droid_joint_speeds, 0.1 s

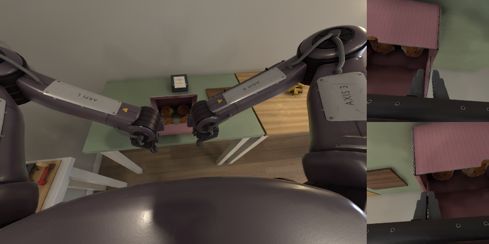R joints 103 24 -124 127 -72 -58 17, 479 -105 151, 78 -1 -62, 4 100 3, 2. L joints 102 23 -121 129 -79 -57 24, 467 102 162, 78 1 -62, -3 100 -3, 16. Torso joints 798. Base. Head -6 57. Camera 126 -7 645, 53 -5 -84, -10 -100 0

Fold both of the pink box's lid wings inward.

[0.01, 0.00, 0.02, 0.00, -0.03, 0.02, 0.02, 1.00, 0.93, -0.03, 0.16, 0.27, -0.03, 1.51, 1.01, 0.86, -0.007, 0.000, 0.000, 0.00, 0.00, 0.00]
